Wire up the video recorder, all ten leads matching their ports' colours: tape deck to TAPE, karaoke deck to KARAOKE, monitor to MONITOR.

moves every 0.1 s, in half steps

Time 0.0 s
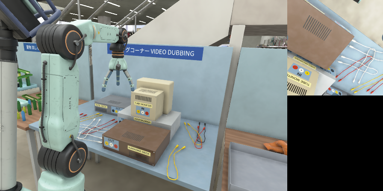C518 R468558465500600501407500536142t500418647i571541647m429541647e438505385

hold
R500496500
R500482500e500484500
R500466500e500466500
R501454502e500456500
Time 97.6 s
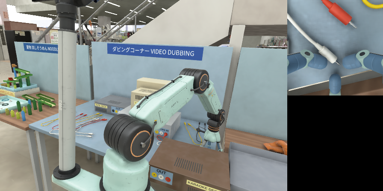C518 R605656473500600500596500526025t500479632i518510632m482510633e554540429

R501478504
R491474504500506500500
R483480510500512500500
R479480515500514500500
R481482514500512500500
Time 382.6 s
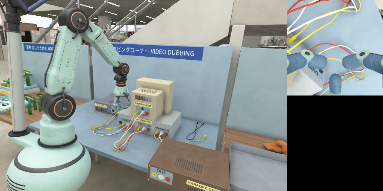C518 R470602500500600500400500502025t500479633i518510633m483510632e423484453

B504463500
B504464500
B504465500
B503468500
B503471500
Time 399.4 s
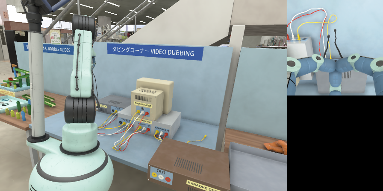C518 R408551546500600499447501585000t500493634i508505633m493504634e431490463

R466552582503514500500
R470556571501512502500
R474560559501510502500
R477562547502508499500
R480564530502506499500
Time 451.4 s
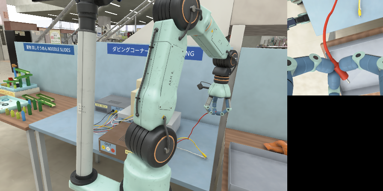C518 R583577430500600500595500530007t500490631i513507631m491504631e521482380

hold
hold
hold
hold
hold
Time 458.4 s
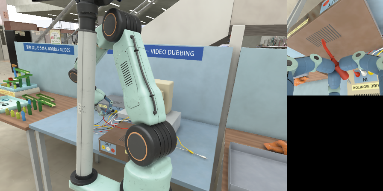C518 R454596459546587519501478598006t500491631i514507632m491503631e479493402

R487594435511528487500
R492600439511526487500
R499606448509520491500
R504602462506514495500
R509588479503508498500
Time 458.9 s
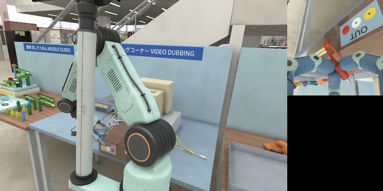C518 R452624444558580516518468593006t500491631i514507632m491503631e462505409

R513572491
R513556498
R512546499
R507534500
R504524499
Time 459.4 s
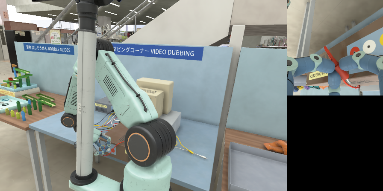C518 R455639443559579516519468593006t500491631i514507632m491504631e456513414

R503512500
hold
R500500500
hold
R500502500
R504516505498502501500i486493490
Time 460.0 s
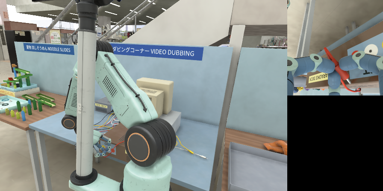C518 R456640443559580516519468593006t500491631i514507632m492504631e456514415

R508530507
R510536507498502501500
R508536507498502501500
R509538509498504501500
R509534509498504501500
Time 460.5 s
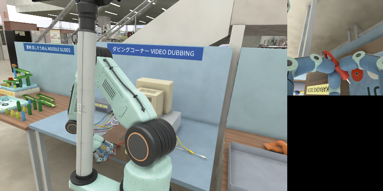C518 R458650445558580513522469593006t500491631i513507632m492504631e454521420

R505520504t500507496i487493492m510495493
R500508500500500503500
hold
hold
R501500502
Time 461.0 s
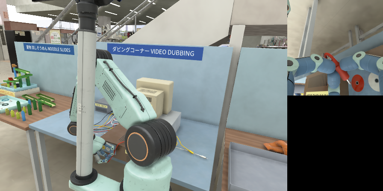C518 R458652445557581512523470593006t500492631i513508633m492503631e454523421

R498502511503500508500
R499502518505502514500
R506502518503502510500
R513502515
R511502509i486492491
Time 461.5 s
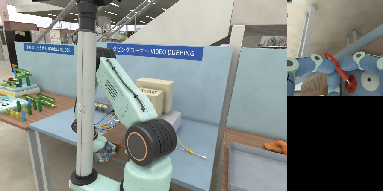C518 R460653449552584513526470592005t500492631i513508633m492502631e457521423

hold
hold
R504500499504486482500
R507498500509474469500
R502492499518468474500
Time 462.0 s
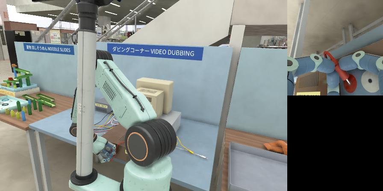C518 R461653449560577521513465593005t500491632i513507633m492501631e453524422

R500484497526464488500
R502480496529462496500
R503480498528462497500
R504480499528462497500
R507480502526466498500
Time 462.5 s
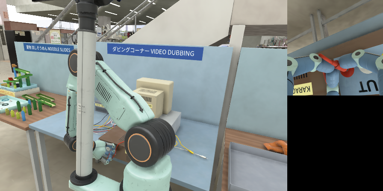C518 R461648449551564558481443580006t500490632i515506634m493500631e446524414

R505488504516478498500
R502496503
hold
R501498502503500500500
hold
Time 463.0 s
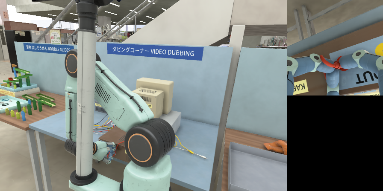C518 R461647450545559567473438573006t500491632i515507634m493500631e444524412

hold
R502498503t500510494i482491487m512497492
R502500506t500512492i479490483m515495488
R503500510i478489483
R505498514t500512491
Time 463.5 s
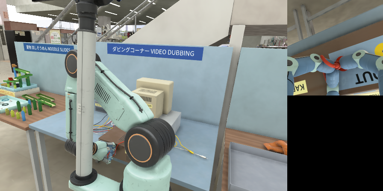C518 R461647450545559567472438573006t500491631i514507634m493500631e444524413

R509498516i479489483
R510500517
hold
hold
hold
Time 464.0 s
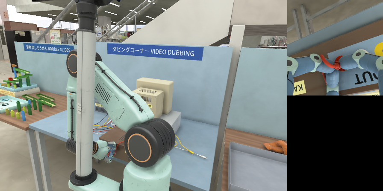C518 R461647452545559567472438573006t500491631i514507634m493500630e445524414

R506500508
hold
hold
R508500511500502500500
R511500515500504500500
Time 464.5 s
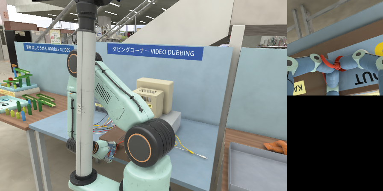C518 R461647452545559567473438573006t500491631i514507634m493500630e446524414

hold
R506500505m515495488
R503500500t500509494i483491487m510497491
R502500496t500499499i493497494m500503498
R500500493t500490502i502502498m491508502
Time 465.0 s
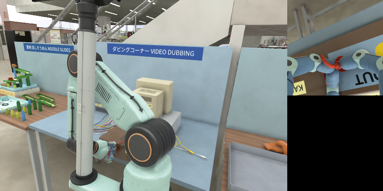C518 R462647452546559567473438574007t500490631i514508634m492501630e445524414

R499498491t500488502i504503498m489509502
R497494490m491508503
R497488490t500496500i503502500
R503474488495506506500i501500501
R508460487488514514500
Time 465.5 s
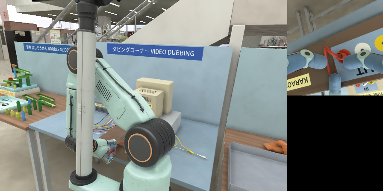C518 R462643449546562563478439576026t500479633i518511633m482510633e447521412

R504452485479526525500
R494450485474538536500t500501500
R489456488475540540500
R490466490478534538500
R494478495487522527500
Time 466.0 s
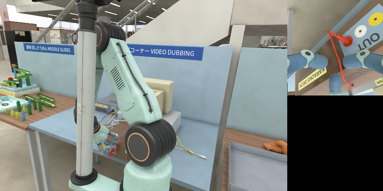C518 R460632444536586535520456587025t500480633i518510633m482510633e468501407

R497490500494510512500
hold
hold
R491476501
R489452505500502500500
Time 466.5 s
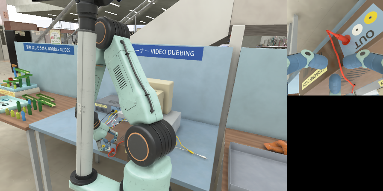C518 R459628445535588533523458588025t500480633i518510633m482510633e471498406

R514432512502510503500
R547430520502522506500
R582450524500532510500
R605478525501538512500
R612492525502544513500
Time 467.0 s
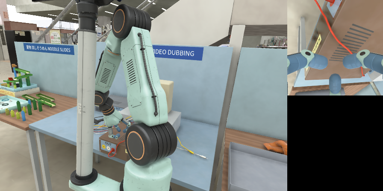C518 R478616450535591525549460578025t500480633i518510633m482510633e489489400

R612496525503548515500
R611496523503548515500
R613496522502550516500
R611496523502552516500
R609496524503552515500
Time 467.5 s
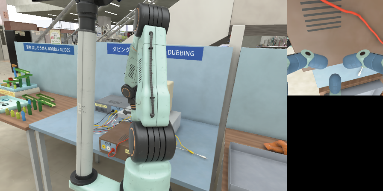C518 R505615456529595512582469549025t500480633i518510633m482510633e505487400

R607500521503552515500
R610504521502554516500
R608512523502552516500
R610520521503552515500
R607530518502550513500
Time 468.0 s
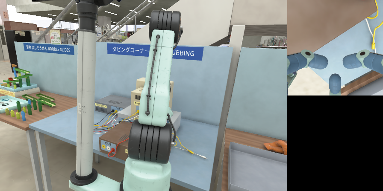C518 R537619462515599502599485498025t500480633i518510633m482510633e517490405

R606536517502548513500
R606544517502546513500
R608550515502542513500
R607552514502538513500
R607556514503534510500
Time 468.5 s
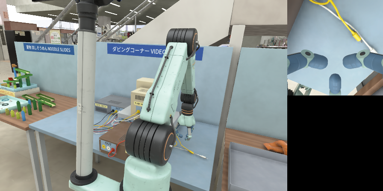C518 R566631466501600500591499459025t500480633i518510633m482510633e536502417

R598564515501520504500
R587572513500508500500
R552570507
R518562501
R500536500
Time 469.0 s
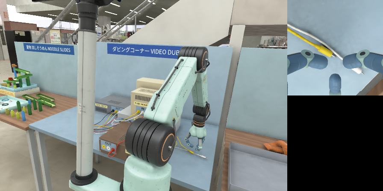C518 R581648468500600500588500453025t500480633i518510633m482510633e550517425

hold
hold
hold
R518508484500494500500
R538514464501488502500
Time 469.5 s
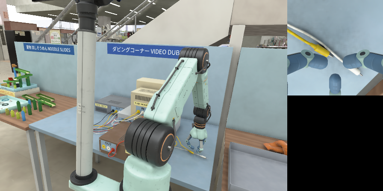C518 R584650466500600500590500456025t500480633i518510633m482510633e551518425

R547518456501486502500
R544520458500486500500
R524526475500490500500
R508530494
R502522503
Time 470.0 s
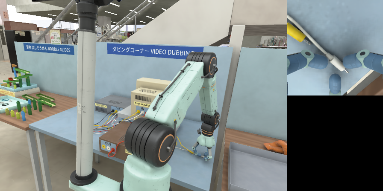C518 R591657460499600500593501464025t500480633i518510633m482510633e558522423

R503512508
R506502518500492500500
R508500531500482500500
R511500542500478500500
R513500545502478499500
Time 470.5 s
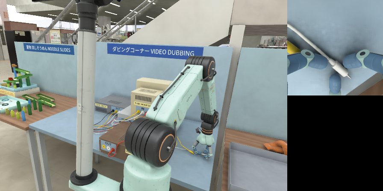C518 R593657466500600500596501474025t500480633i518510633m482510633e559526426

R515500544502478499500
R514496539500480500500
R507478522500488500500
R495460504
R475464493500504500500
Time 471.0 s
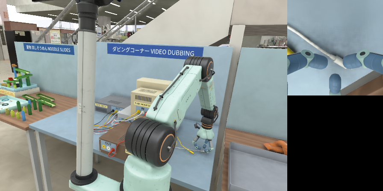C518 R594652473500600501599500487025t500480633i518510633m482510633e558527427

R457484492500510500500
R448494493500512500500
R448494493500510500500
R447492492500510500500
R452494493500510500500
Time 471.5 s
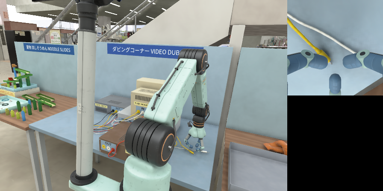C518 R580649471500600501597500477025t500480633i518510633m482510633e551519427

R470496497
hold
hold
R500500500
R497502500500502500500
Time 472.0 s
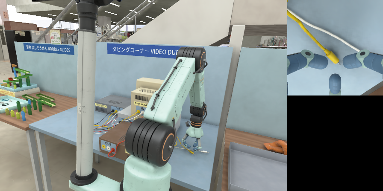C518 R578649471500600501597500475025t500480633i518510633m482510633e549518427

R489516495498510501500
R482530493498514501500
R488536497498510501500
R497532500
R500526500
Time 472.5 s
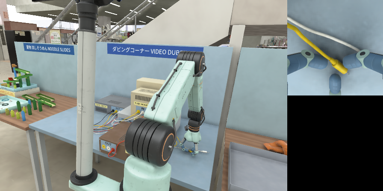C518 R575657470499600499595500468025t500480633i518510633m482510633e550522430

R499520498
R500510500
hold
Rt500504500i496498500m504498500
hold
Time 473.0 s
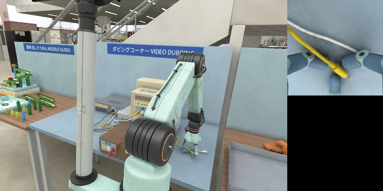C518 R575658470500600500595500468021t500482632i516509632m484509632e550523430

Rt500504500m504498500
Rt500503501i496498501m504498501
Rt500503501m504498501
Rt500501500i501500500m504498500
Rt500503498i496497497m504497497
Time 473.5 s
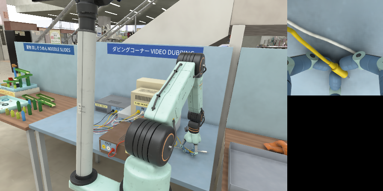C518 R575658470500600500595500468013t500486633i514508632m488507633e550523430

Rt500506496i491495494m508495494
Rt500508495i487493492m511493492
hold
hold
R499494498
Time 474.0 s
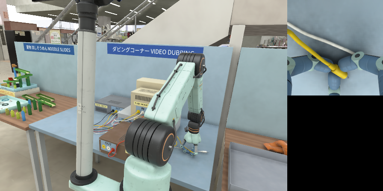C518 R575658470500600500595500468009t500488631i512506631m490504631e550524430

R499482498
R500466503
R498452507
R491438511
R486422518
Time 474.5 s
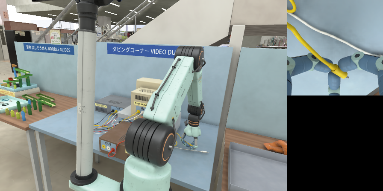C518 R574646471500600500595500468009t500488631i512506631m490504631e547517427

R482410523
R479404525500496500500
R477402527500494500500
R477400527500490500500
R476398528500486500500
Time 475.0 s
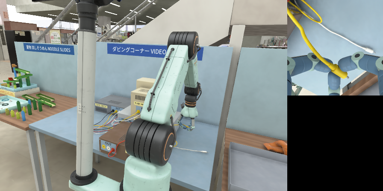C518 R568619478500600500597500474009t500488631i512506631m490504631e537504419

R473400527498484501500
R470402527498482501500
R470402527500480500500
R467402526501480502500
R467402526500482503500
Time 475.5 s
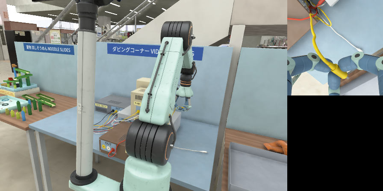C518 R559592485500600500600500491009t500488631i512506631m490504631e530496412

R467406526498484501500
R469410525500484500500
R473426520500488500500
R482448513498492501500
R491472509
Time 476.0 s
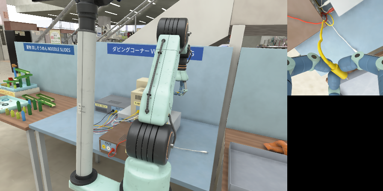C518 R552573490500600500600500503009t500488631i512506631m490504631e525494410

R498490504
hold
hold
hold
hold
R488500494500486500500
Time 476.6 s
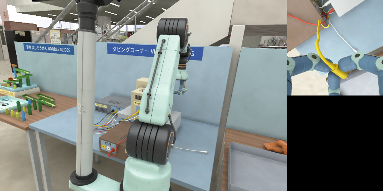C518 R552572490499600499600501504009t500488631i512506631m490504631e525494410

R473500487500468500500
R457500479500450500500
R448502473500436500500
R444502474501432502500
R441502476501432502500
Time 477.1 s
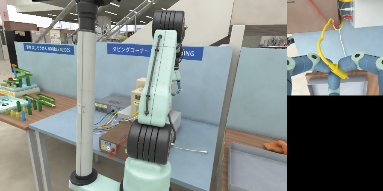C518 R541573485500600500587500549009t500488631i512506631m490504631e520490404

R439504480500430500500
R439506485498432501500
R439510488498436501500
R438512493500440500500
R436514497500440500500
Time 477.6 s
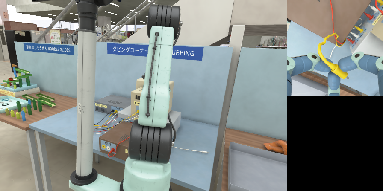C518 R522575481501600500537500593009t500488631i512506631m490504631e515487399

R434514498498442501500
R432516502498442501500
R433518507501440502500
R431520508501438502500
R431522508498438501500
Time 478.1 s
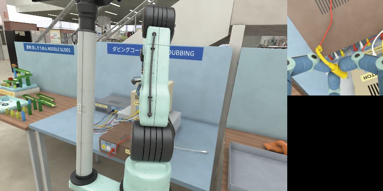C518 R504580482501600500480500598009t500488631i512506631m490504631e511487401

R428524510498436501500
R428524513500436500500
R426524514500436500500
R425526515500436503500
R424528518500440503500
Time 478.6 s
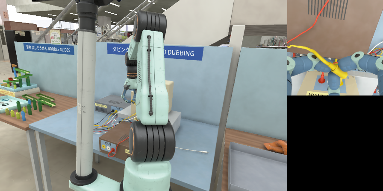C518 R484587485501600500428501569009t500488631i512506631m490504631e504491408

R427530521501444502500
R426530524500444500500
R424532525500444500500
R424532525501444502500
R424532525501444502500t500507495m510496494
